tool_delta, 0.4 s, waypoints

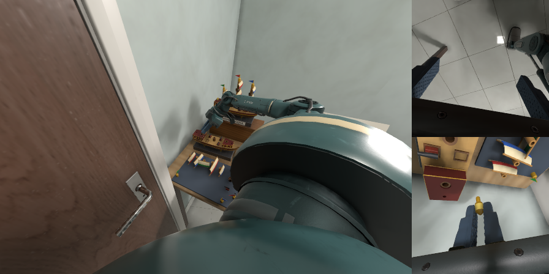R -11 455 571, -58 81 -7, 10 -1 -100, 11. L -315 549 -375, 0 100 -2, 66 1 75, 110. Base. Head -49 41. Camera 625, 0 66 75, 100 0 0

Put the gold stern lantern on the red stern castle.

R477435530501501498497 L500500500 B500500500
